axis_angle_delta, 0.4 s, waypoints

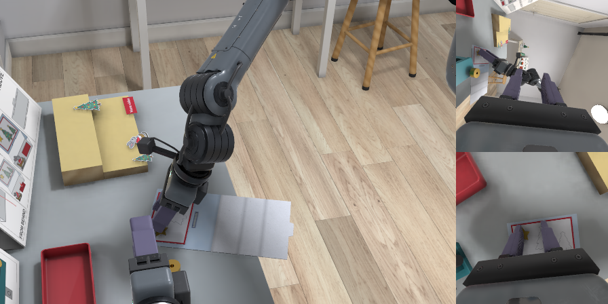R 462 -327 22, 42 -13 -90, -32 -95 -1, 37. L 512 -80 242, -1 -100 0, 0 0 100, 41. Camera 550 529 911, -19 -74 -65, -97 23 2

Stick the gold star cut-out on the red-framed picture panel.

right position: 0.0 -0.1 0.1; rotation: -0.86 0.50 0.02 0.1
left position: 0.0 0.0 0.0
